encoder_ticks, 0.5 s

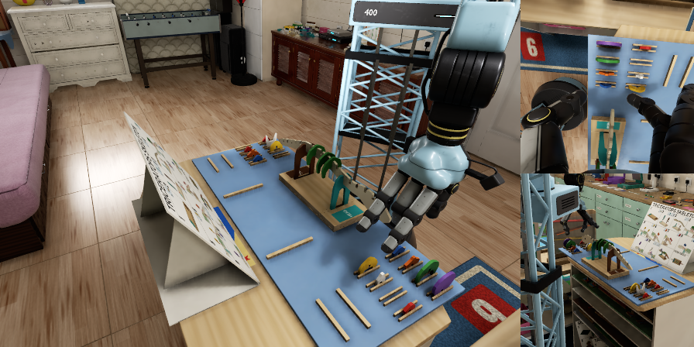R joints -25 57 -12 100 26 25 28, 701 191 925, 1 2 -100, 84 -54 0, 69, tips 0 -47 176, 30 122 159, 0 45 178, -30 122 159. Torso joints 727. Base. Camera 1263 129 1348, -74 -38 -56, -46 89 -1
1762,2701,1914,3182,2347,2332,2362,69,0,-47,176,30,122,159,0,45,178,-30,122,159,727,0,0,2048

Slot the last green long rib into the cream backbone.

1717,2788,1895,3070,2346,2370,2421,70,0,-47,176,30,126,156,0,45,178,-30,126,156,728,0,0,2048
